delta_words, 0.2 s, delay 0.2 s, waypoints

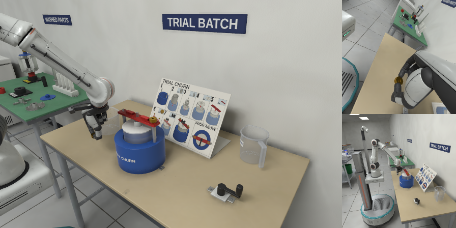R -364 542 896, 0 100 0, -58 0 81, 10, tips 25 44 154, 25 88 156, 9 64 89, -14 60 80, -31 59 73. Base. Camera 641, -1 44 90, 100 3 0

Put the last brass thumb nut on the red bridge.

R right 25 up 85 away 2 cw 10 tipleft 1 close 10t502518492i503483492m500500500r500502499l501500500 B500500500
